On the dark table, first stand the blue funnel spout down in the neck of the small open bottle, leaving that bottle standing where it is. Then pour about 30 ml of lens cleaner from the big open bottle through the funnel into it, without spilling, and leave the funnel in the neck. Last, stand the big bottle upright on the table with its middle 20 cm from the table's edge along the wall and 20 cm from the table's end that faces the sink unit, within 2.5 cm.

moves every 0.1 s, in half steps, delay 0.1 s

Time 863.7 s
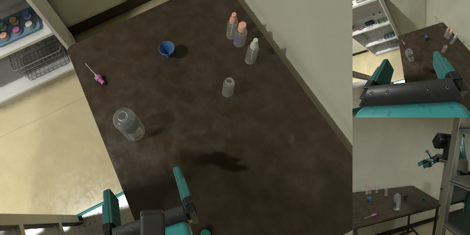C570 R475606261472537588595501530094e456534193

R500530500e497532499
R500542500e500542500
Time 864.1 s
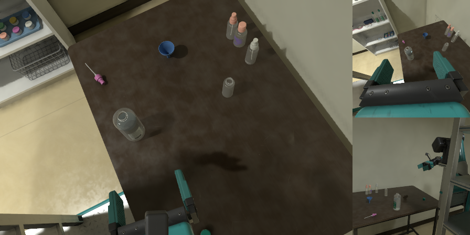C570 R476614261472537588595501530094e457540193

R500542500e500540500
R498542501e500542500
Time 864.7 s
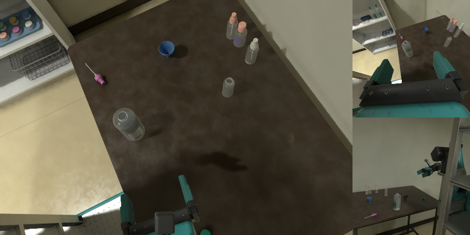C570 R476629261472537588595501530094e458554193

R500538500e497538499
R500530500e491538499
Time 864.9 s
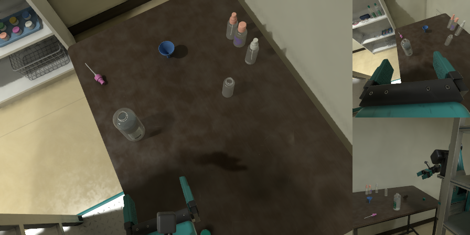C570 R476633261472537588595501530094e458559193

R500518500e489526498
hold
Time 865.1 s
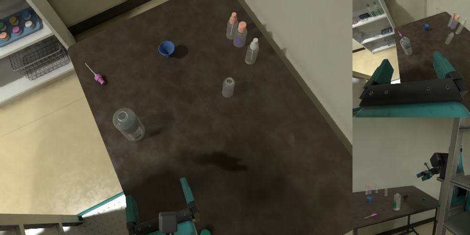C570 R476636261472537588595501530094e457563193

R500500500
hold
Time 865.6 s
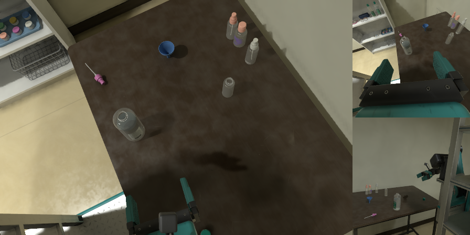C570 R476636261472537588595501530094e456564193

R498514533498502501500
R498524555497504499500
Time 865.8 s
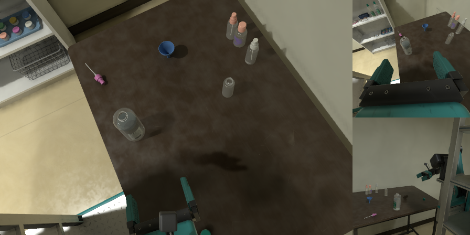C570 R476637262472537588595501530094e457564194

R498532572497504499496
R498538587497506499500
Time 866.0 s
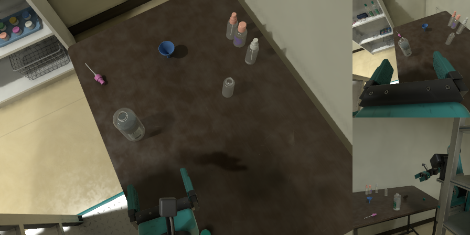C570 R475639268473538588596501529094e458565197

R497540591497506497500
R495542597495506498500
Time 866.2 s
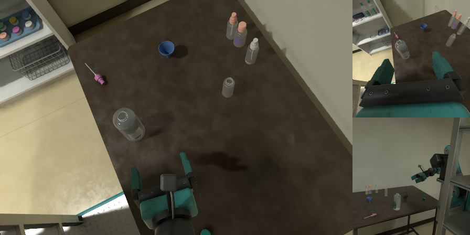C570 R475643277475539588596501527090e460567203

R496542594496506500497
R496542598497508499500
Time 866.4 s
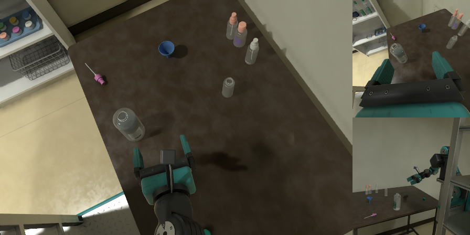C570 R475648287476541588597501525090e462570210

R498542600497508499500
R497542598497506497500
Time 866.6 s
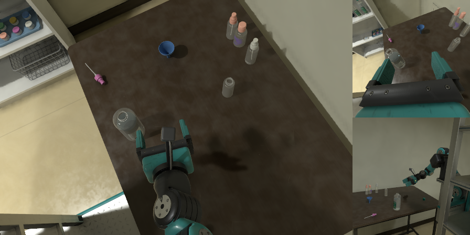C570 R474653298479542588597501523087e463574218

R497542596497506497496
R497542598496508500500
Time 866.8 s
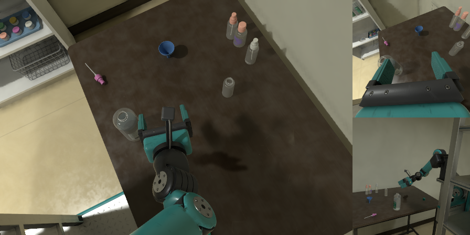C570 R474657309481544588598501521087e463578226

R497542596496508500500
R497542596497506497500
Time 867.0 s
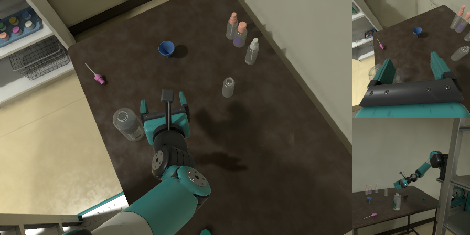C570 R474662320483545587598501519083e462583233

R497542596497506497497
R499542595497508499500
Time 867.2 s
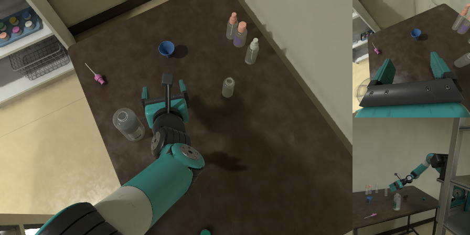C570 R473666330485547587599500517083e461588241

R497542598497508499500
R498542593497506499500
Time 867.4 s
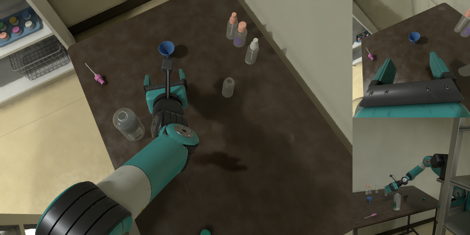C570 R473671341487548587599500514080e460595248

R496544594497506499500
R496542583497504499500
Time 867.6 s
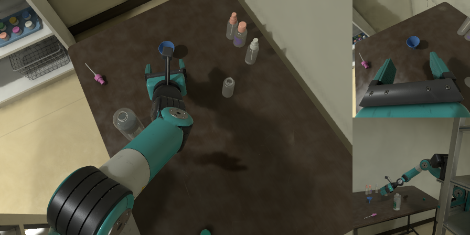C570 R473676352489549587599500512080e458602254

R495536569497502499497
R497526546500502500497
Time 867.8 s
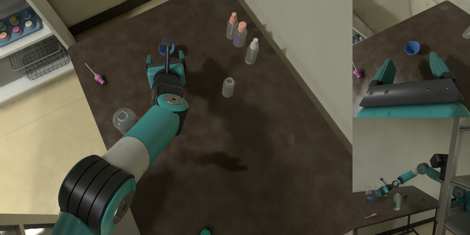C570 R472681361490550586599500511080e457611259

R498518529
R501508514
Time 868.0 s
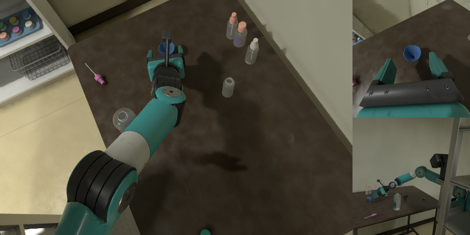C570 R471684367491550586599500511077e456617262

R502504506
R501500502
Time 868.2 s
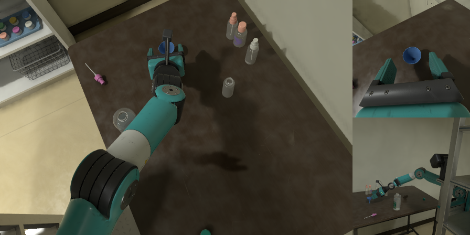C570 R471685369491550586599500510077e456620263

hold
hold
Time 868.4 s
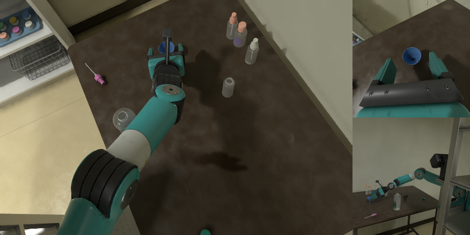C570 R471685369491550586599500510077e456620263

R500508511500500500497
R499516524500500500494
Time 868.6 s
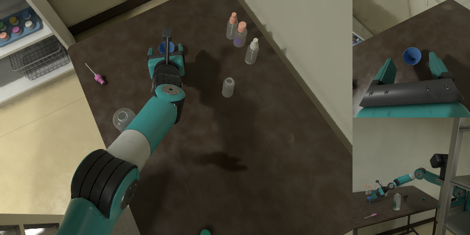C570 R471685369491550586599500510077e456620263

R497524536
R496524538500500500497
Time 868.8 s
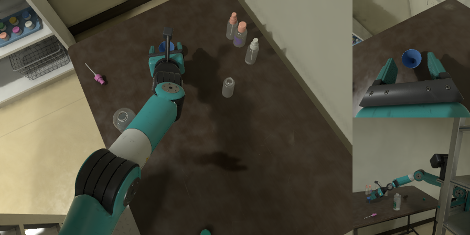C570 R471687372491550586599500510071e456624264

R497522531
R499514524
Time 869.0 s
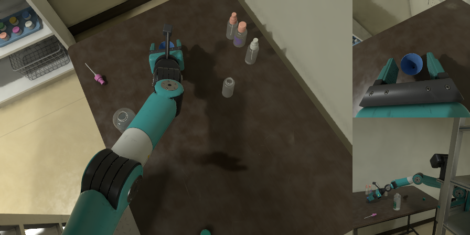C570 R471690377491550586599500511068e455632266

R499508513
hold
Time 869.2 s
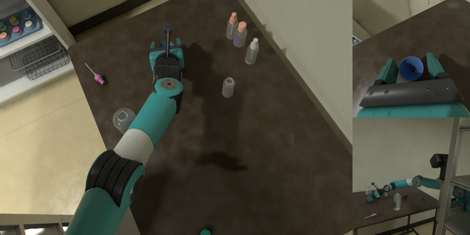C570 R471691379491550586599500510068e455638267

hold
R500500500500500500473
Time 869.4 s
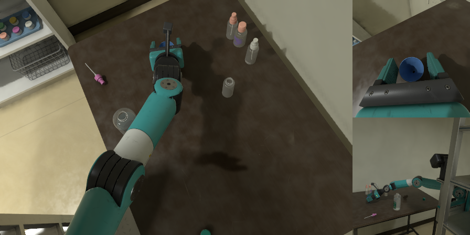C570 R471692379491550586599500510068e454639267

hold
hold
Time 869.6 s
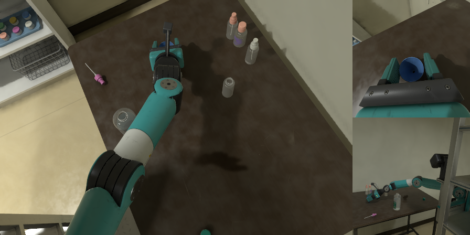C570 R471692379491550586599500510049e454639267

hold
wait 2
R502484499
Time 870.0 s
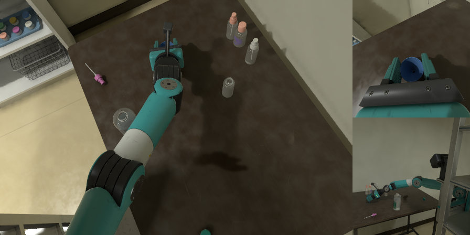C570 R471692379491550586599500510046e454639267

R505470496
R515458488500502500500
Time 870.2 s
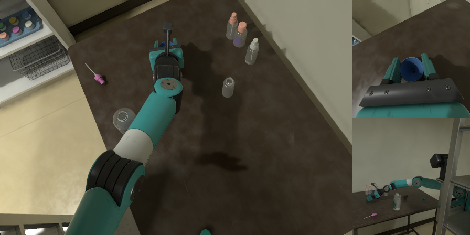C570 R471690379491550586599500510046e454638267

R530454478
R552454462500504500500
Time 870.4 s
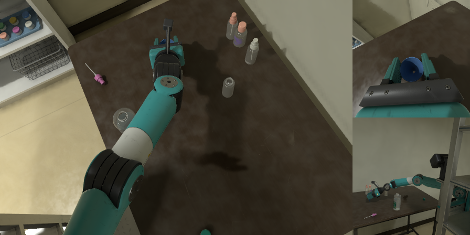C570 R472686378491550586600500510046e455633266

R569462451500506500500
R575462445500508500500
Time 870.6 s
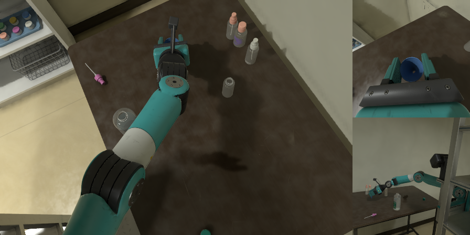C570 R477681374493550586600500508046e458626264

R577464444500506500500
R577464444500506500500
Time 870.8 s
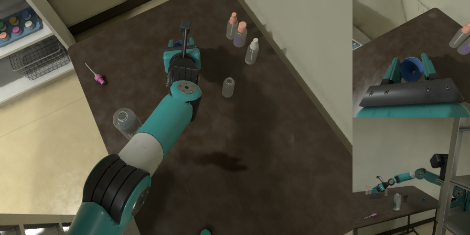C570 R486677368495550587600500505046e462620260

R579464443498506501500
R575462445500506500500
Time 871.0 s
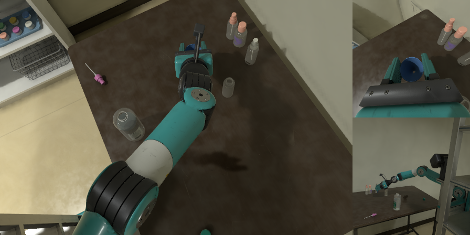C570 R494673361497550587600500503046e466615256

R577464444500508500500
R568470450500506500500
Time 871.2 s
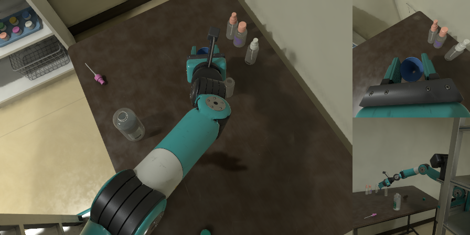C570 R503669355499550587600500501046e470612252

R559478458500504500500
R544492470500504500500
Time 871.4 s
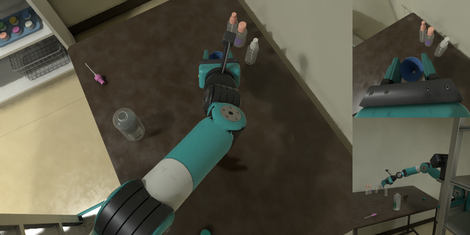C570 R510665349502550587600500498046e473609248

R525508482
R513518490
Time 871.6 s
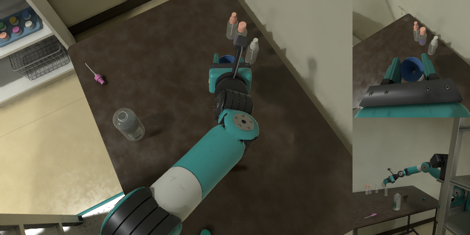C570 R516664346503550587600500497046e475609245

R509518494
R504512499
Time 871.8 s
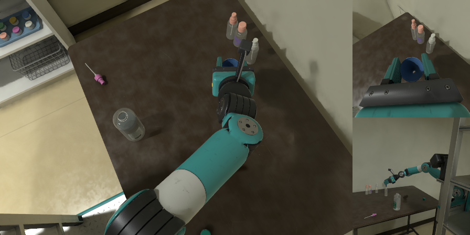C570 R517666344503550587600500496046e476610245

R502506499
hold
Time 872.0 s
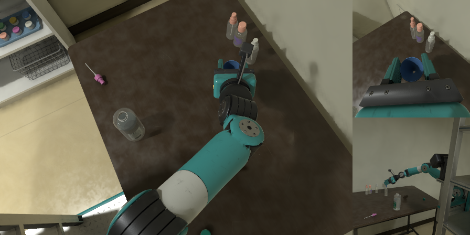C570 R518667344503550587600500496046e477611245

hold
hold
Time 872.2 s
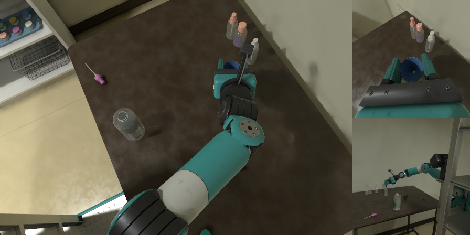C570 R518668344503550587600500496046e477611245

R498502501
R498506501
R498510501
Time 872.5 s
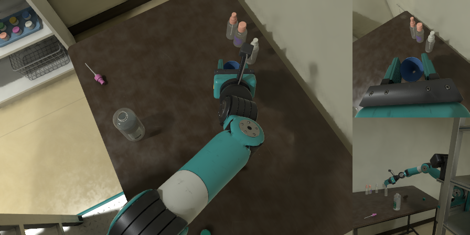C570 R518668344503550587600500496046e477611245

R498510501
R498508501
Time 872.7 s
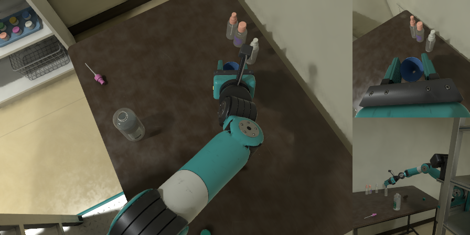C570 R517669344503550587600500496046e477612245

R500508500
R500510500
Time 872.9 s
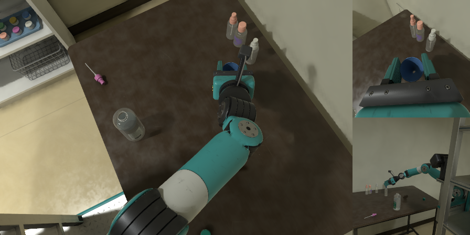C570 R517670344503550587600500496046e477612245

R500510500
R500510500
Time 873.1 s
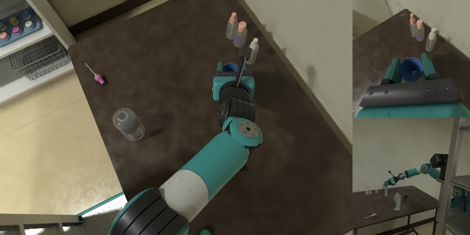C570 R517671344503550587600500496046e477613246

R500510500
R500510500
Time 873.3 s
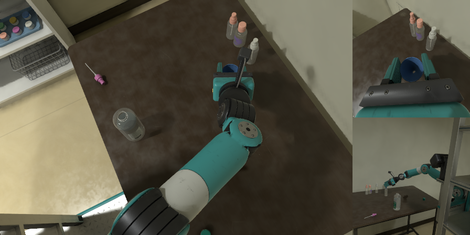C570 R517672344503550587600500496046e477613246

R500510500
R500510500
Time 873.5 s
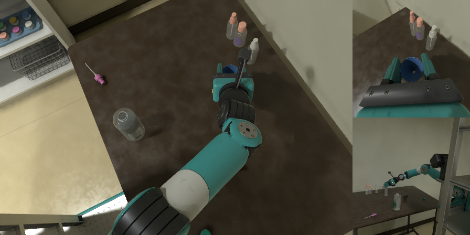C570 R517673344503550587600500496046e477614246

R500510500
R500506500
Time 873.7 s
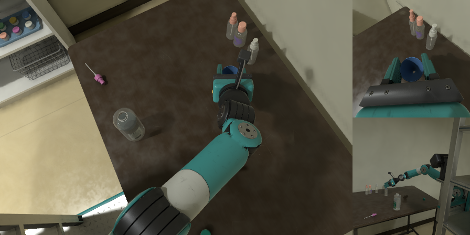C570 R517675344503550587600500496046e478615246

hold
hold
